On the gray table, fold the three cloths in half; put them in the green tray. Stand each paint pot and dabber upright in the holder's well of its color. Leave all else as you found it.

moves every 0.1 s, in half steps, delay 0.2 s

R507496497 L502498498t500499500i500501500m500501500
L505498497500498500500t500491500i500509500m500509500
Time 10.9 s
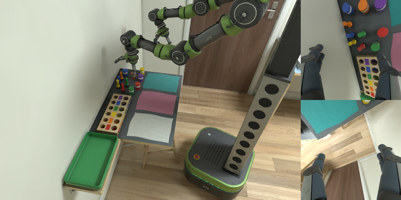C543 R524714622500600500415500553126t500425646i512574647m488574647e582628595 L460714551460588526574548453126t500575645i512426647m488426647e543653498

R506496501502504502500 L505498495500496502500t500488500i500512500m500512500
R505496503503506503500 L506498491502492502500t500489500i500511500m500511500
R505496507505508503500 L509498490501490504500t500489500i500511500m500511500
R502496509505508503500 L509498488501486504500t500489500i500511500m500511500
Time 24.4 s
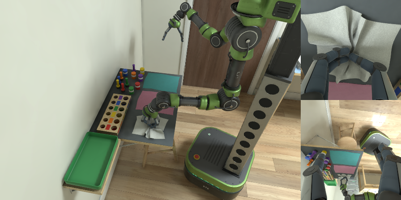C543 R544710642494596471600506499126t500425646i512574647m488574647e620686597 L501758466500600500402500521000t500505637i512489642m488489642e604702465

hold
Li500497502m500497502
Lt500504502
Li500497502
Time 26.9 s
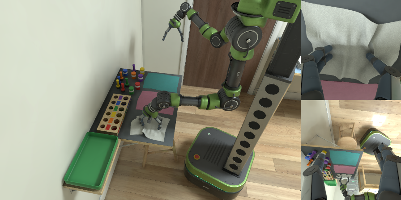C543 R545710642494596471600506499126t500425646i512574647m488574647e620686597 L501757466500600500402500521077t500543645i512449646m488448646e604702465

Lt500496500i500511500m500511500
Lt500500501i500509500m500509500
Li500507500
Lt500501501m500506500
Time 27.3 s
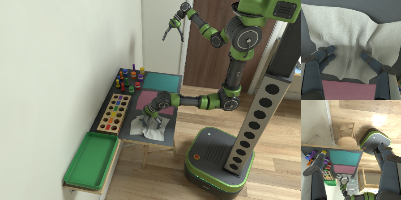C543 R545710642494596471600506499126t500425646i512574647m488574647e620686597 L501757466501600500402501521059t500532644i512456646m488456646e604702465

Li500505500
hold
hold
Lt500502500
Li500503500
hold
Lm500504500
Lt500502501
hold
Lt500503501
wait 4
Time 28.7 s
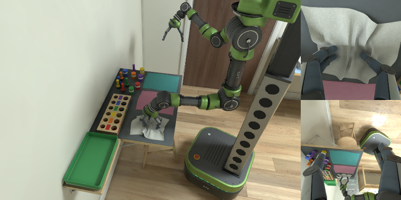C543 R545710642494596471600506499126t500425646i512574647m488574647e620686597 L501757466500600500402500521056t500532645i512459646m488458646e604702465

hold
L500504500i500502500
Lt500510501i500497501m500498501
Lt500520501i500489501m500490501
Lt500526500i500484500m500485500
R500498498 L502504498t500523500i500483500m500484500
Lt500514499i500483499m500485499
Lt500505500i500486499m500487499
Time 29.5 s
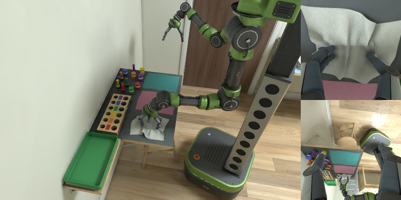C543 R544710642494596471600506499126t500425646i512574647m488574647e620686597 L500757466500600500402500521083t500552646i512452647m488451647e604702465

Li500487498
Lm500501500
Lt500497501i500501500m500504501
Lt500489501i500513501m500510501
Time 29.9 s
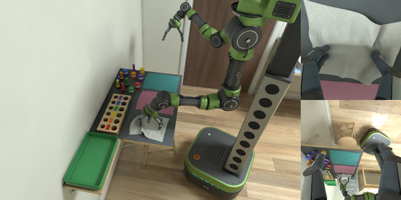C543 R544710642494596471600506499126t500425646i512574647m488574647e620686597 L501757466500600500402500521106t500560646i512437646m488437646e604702465

Lt500480501i500521502m500517502
Lt500475500i500522501m500520502
Lt500482499i500516500m500515500
Lt500491498m500512499
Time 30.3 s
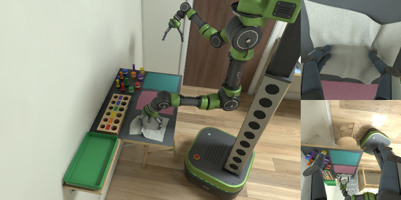C543 R544710642494596471600506499126t500425646i512574647m488574647e620686597 L501757466500600500402500521086t500550647i512448647m488445647e604702465

Lt500494498i500509498m500513498
Li500508499m500511499
Lt500498500
Lt500498500i500505500
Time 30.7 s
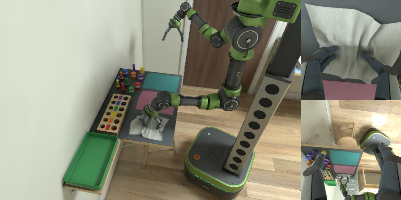C543 R544710642494596471600506499126t500425646i512574647m488574647e620686597 L501757466501600500402501521059t500536645i512462646m488459646e604702465

Lt500499500
hold
hold
Lt500501500i500502500m500503500
L500500500
hold
Li500501500
hold
L500500498
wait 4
